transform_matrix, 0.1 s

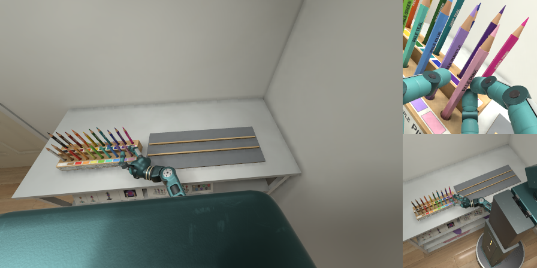R -267 492 97, -57 82 -1, 82 57 0, 17, tips 0 -33 152, 8 5 154, -8 4 153. Base. Head 85 52. Camera 37 75 717, 5 61 -79, 100 -9 0
matrix: -0.002 0.822 -0.570 -0.267 0.010 0.570 0.822 0.492 1.000 -0.004 -0.010 0.097; gripper: 0.017; thumb: 0.000 -0.033 0.152; index: 0.008 0.005 0.154; middle: -0.008 0.004 0.153
base: 0.000 0.000 0.000
head: 1.483 0.906

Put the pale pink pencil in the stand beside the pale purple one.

gripper: 0.012; thumb: 0.000 -0.026 0.153; index: 0.007 0.004 0.153; middle: -0.006 0.004 0.153
head: 1.481 0.907
